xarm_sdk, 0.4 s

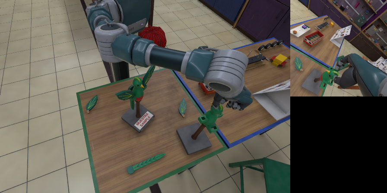R 705 -116 326, 0 -3 -100, 39 92 -2, 26, tips 15 30 124, 24 64 126, 7 78 130, -10 40 66, -21 39 60. Base. Camera 729 -495 748, -41 40 -81, 67 74 3
arm.set_servo_cartesian([704.9, -116.5, 326.0, -178.7, 0.8, 157.2])
arm.set_gripper_position(226)
arm.move_thumb(15.0, 30.4, 124.1)
arm.move_index(24.1, 63.7, 125.5)
arm.move_middle(6.9, 78.2, 130.1)
arm.move_ring(-9.8, 40.2, 66.0)
arm.move_little(-21.5, 38.9, 59.5)
base.move(0.0, 0.0, 0.0)

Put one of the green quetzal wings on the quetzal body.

arm.set_servo_cartesian([703.3, -116.8, 339.7, -178.3, 0.5, 157.2])
arm.set_gripper_position(246)
arm.move_thumb(15.0, 24.2, 124.2)
arm.move_index(24.1, 69.7, 125.5)
arm.move_middle(6.6, 68.9, 125.1)
arm.move_little(-21.3, 39.0, 59.6)
base.move(0.1, 0.0, 0.0)
